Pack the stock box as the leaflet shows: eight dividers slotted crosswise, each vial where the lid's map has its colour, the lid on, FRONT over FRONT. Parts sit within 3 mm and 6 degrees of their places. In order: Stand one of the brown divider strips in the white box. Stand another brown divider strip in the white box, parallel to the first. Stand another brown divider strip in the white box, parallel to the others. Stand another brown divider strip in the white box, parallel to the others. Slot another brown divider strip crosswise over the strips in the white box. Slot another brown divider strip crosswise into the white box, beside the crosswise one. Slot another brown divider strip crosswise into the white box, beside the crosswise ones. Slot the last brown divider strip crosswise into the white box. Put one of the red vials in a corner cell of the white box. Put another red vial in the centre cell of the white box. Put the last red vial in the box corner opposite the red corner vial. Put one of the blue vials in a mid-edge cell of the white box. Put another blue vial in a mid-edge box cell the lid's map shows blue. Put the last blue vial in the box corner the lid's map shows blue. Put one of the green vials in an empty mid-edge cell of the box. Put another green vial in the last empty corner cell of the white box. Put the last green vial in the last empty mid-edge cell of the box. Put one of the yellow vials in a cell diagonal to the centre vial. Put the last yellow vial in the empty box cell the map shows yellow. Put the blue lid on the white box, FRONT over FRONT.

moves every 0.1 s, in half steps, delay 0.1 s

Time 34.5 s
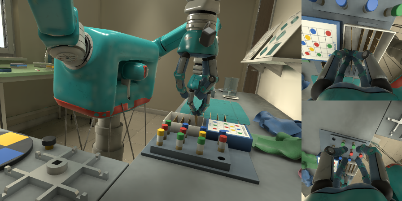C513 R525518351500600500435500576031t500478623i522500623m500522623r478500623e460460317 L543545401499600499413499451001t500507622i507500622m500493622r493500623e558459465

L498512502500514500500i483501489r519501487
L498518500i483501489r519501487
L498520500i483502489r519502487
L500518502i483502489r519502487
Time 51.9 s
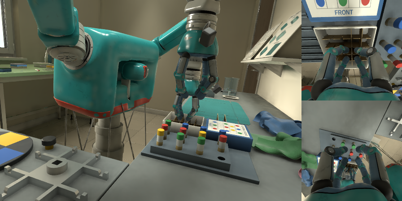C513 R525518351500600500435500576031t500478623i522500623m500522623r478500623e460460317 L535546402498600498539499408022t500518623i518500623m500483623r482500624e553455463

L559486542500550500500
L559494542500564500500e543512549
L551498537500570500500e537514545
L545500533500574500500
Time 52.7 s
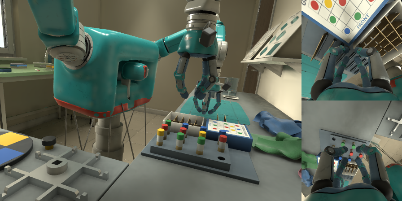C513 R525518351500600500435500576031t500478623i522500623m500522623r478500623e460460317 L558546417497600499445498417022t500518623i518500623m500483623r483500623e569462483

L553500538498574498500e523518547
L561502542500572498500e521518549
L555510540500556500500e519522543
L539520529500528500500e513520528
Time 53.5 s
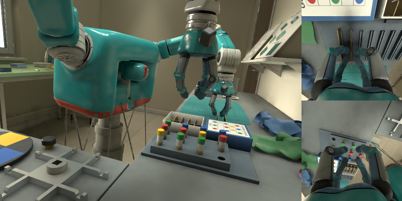C513 R525518351500600500435500576031t500478623i522500623m500522623r478500623e460460317 L573550428499600500410499456022t500518623i518500623m500483623r483500623e575468495

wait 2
L500508504t500496500i496500500m500503500r505500500
L502516506502500498500t500495500i495500500m500504500
L502518506t500495500i495500500r506500500
L500510502500500498500t500495500i495500500m500504500r506500499
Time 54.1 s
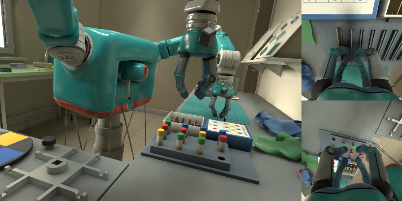C513 R525518351500600500435500576031t500478623i522500623m500522623r478500623e460460317 L573553428499600501410500456014t500513623i514500623m500486623r487500624e575470494

L498504500t500495500i495500500m500504500r506500499
Lt500495500i495500500m500504500r506500500
Lt500495500i494500500m500505500r505500500
Lt500495500i499500500m500505500r501500500
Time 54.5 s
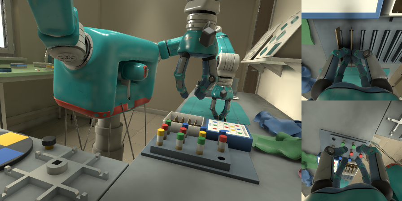C513 R525518351500600500435500576031t500478623i522500623m500522623r478500623e460460317 L573554428500600500410500456006t500509623i510500624m500489623r492500624e575470494

Lt500499499i498500499m500502500r502500499
L498494502t500494496i490500494m500508495r510500494
L498478502t500489492i482500489m500515490r517500489
L498454500t500485491i479500486m500518487r521500486
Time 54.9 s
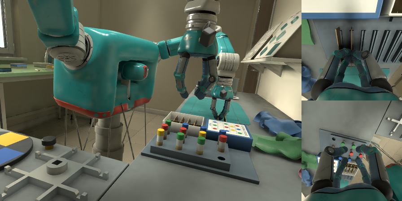C513 R525518351500600500435500576031t500478623i522500623m500522623r478500623e460460317 L573553429500600501410500456003t500507623i508500623m500491623r493500623e575469495

L496432498i480500487m500517489
L488424496500496500500t500487492i481500488
L464442483500474500500m500516490e480460485
L443470470500450500500
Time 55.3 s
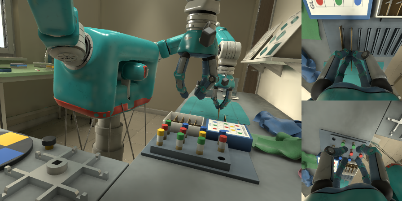C513 R525518351500600500435500576031t500478623i522500623m500522623r478500623e460460317 L572540427500600500412500453001t500507623i507500623m500492622r493500623e572462495

L435488464500434498500
L439496466500428498500
L443498468500426500500
L445498470500428500500
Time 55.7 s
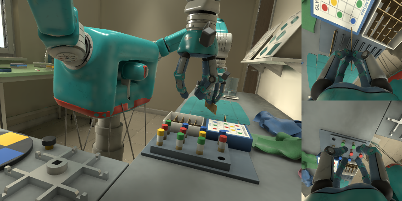C513 R525518351500600500435500576031t500478623i522500623m500522623r478500623e460460317 L559538420500600500444500417001t500507623i507500623m500492622r494500623e567456485

L445498470500426498500e465474453
L443500468500426498500e459472451
L437500464500426498500e456474447
L435502464498432500500e454480445
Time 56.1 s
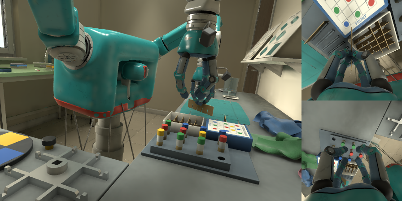C513 R525518351500600500435500576031t500478623i522500623m500522623r478500623e460460317 L546538413500600501495501400001t500507623i507500623m500492622r494500623e559451475

L445510470498454500500e463490455
L463516479500476500500i481501488r519501488e477502465
L482510489500490500500e491506480
L494502498
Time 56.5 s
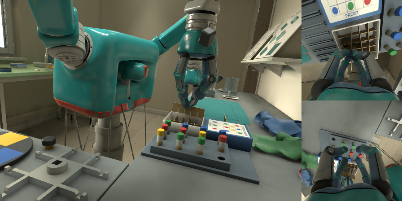C513 R525518351500600500435500576031t500478623i522500623m500522623r478500623e460460317 L536541407499600501524501403001t500507623i507500623m500492622r493500623e553450467

Li482501488r519501488
Li482501488r519501488
L498498500i482501488r519501488
L496504498496500500500i482501488r519501487
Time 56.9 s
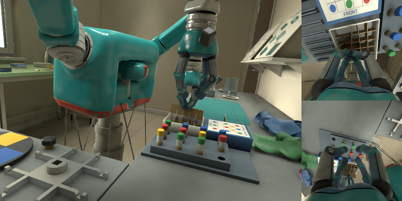C513 R525518351500600500435500576031t500478623i522500623m500522623r478500623e460460317 L536541407499600500525501403001t500507623i507500623m500492622r494500623e553450467

L496510498494496500500i482501488r519501487
L498510500496486500500i482502488r519502487
L498506500500476500500i482502488r519502488
L498502500500474500500i482502488r519502488
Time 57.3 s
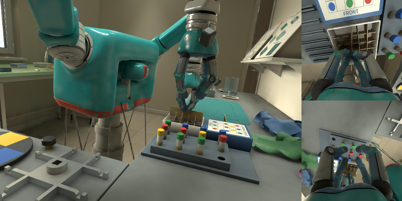C513 R525518351500600500435500576031t500478623i522500623m500522623r478500623e460460317 L535544407499600498534498406001t500507623i507500623m500492622r494500623e552450466

L500502500500478500500i482502488r519502488
L498504500500486500500t500486491i482502488r519502488
L498508500i482502488r519502487
L498516502i482502488r519502487
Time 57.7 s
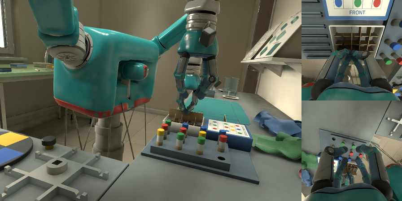C513 R525518351500600500435500576031t500478623i522500623m500522623r478500623e460460317 L535545406499600498544498410001t500507623i507500623m500492622r494500623e552450465

L498522502i482502488r519502487
L500520500i482502488r519502488
L500516500i482502488r519502488
L498510502i482502488r519502488
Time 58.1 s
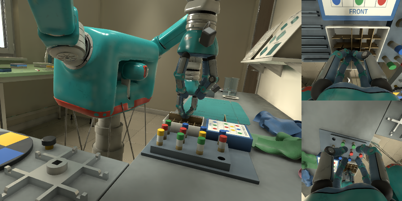C513 R525518351500600500435500576031t500478623i522500623m500522623r478500623e460460317 L535550406499600498544499410001t500507623i507500623m500492622r494500623e552452464

Li482502488r519502487
L498498500i482502488r519502487
Li482502488r519502487
Lt500490494i486502492m500512493r515502492
Lt500496498i495501498m500504498r505501498
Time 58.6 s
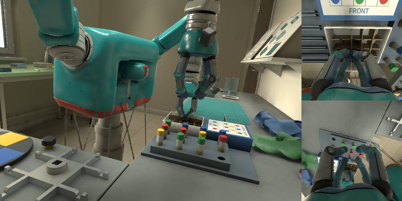C513 R525518351500600500435500576031t500478623i522500623m500522623r478500623e460460317 L535550406499600498544499410001t500507623i507500623m500492622r493500623e552453463

L498500500t500501500i501500500m500499500r499500500
Lt500502500i502500500m500498500r498500500
L500498502t500503499i503500499m500497499r497500499
Lt500504499i504500499m500496499r496500499
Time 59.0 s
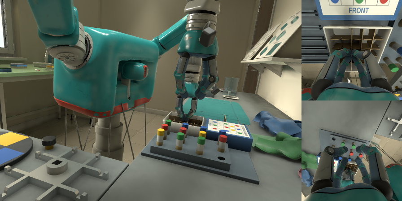C513 R525518351500600500435500576031t500478623i522500623m500522623r478500623e460460317 L535551406499600498544499410005t500509623i509500623m500490622r491500624e552453463

Lt500508500i508500500m500491501r491500500
Lr492500500
L498494500m500496501r495500500
L502480502i502500500r498500500
